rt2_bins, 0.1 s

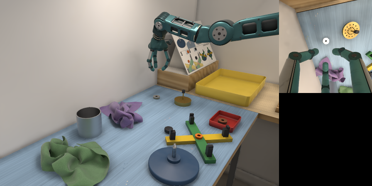R 724 -31 175, 0 0 -100, -73 68 0, 44, tips 0 -30 153, 26 15 152, -27 15 153. Camera 166 890 487, 54 -74 -39, -81 -59 0

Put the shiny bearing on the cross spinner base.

0 128 128 122 128 128 128 178 128 128 128 128 128 128 128 128 128
